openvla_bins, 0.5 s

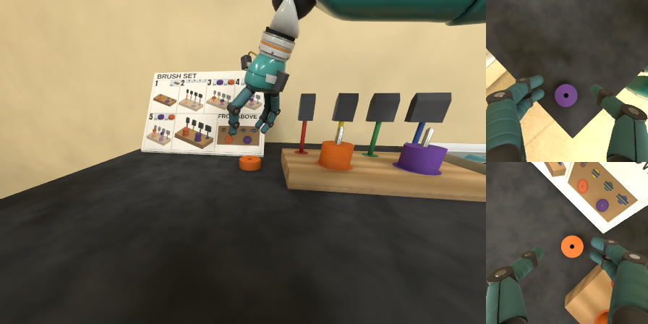R 14 -83 384, -27 74 62, 76 -22 61, 72, tips 0 -45 145, 12 44 147, -12 44 147. L -359 4 158, 34 77 54, 59 28 -76, 72, tips 0 45 145, 12 -44 146, -12 -44 146. Base. Head 0 20. Camera 160, 0 -94 -34

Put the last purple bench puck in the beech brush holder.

130 136 138 128 128 128 147 128 128 128 128 128 128 128 128 128 123 137 128 128 128 128 147 128 128 128 128 128 128 128 128 128 128 128 128 128 128
